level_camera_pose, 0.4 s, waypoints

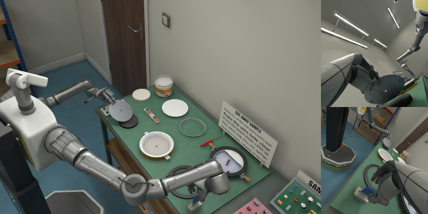R 169 1275 820, 0 100 0, -55 0 83, 37, tips 14 24 134, 26 77 135, 7 77 135, -11 44 71. L -303 1289 1502, 75 32 -59, -25 95 19, 0, tips 17 -40 133, 25 -52 135, 6 -52 134, -11 -47 60. Base. Camera 1402, 0 66 75, 100 0 0
R542819455500600500445500583037t500500500i500500500m500500500r500500500 L424822626575532441475595519000t500500500i500500500m500500500r500500500 B500500500

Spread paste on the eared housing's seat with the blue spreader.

R542830455500600500445500583037 L424826626575529441477596518000t503453471i493522488m498519487
